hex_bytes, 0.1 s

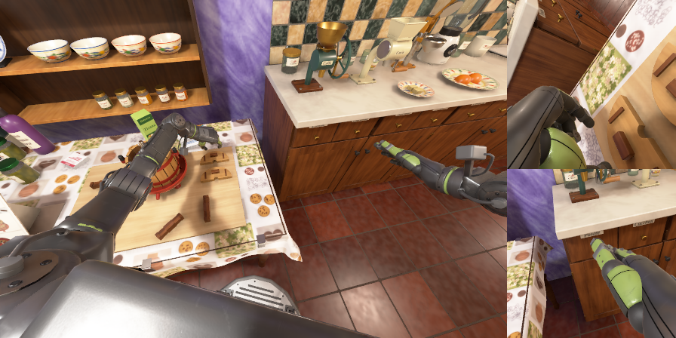R 330 389 297, -63 74 22, 32 -1 95, 28, tips 55 104 74, 26 141 100, 5 154 102, -18 145 97, -40 123 85. L -194 588 600, -6 94 33, -98 1 -20, 30, tips 15 -16 124, 15 -78 125, 6 -44 74, -10 -41 66, -21 -39 60. Base. Camera 674, 0 78 62, 100 0 0

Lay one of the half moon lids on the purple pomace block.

800800800800800800B42800800800800800800800800800800800800800800800800800800800800800AF8800800800800800800800800800800800800800800800800800800
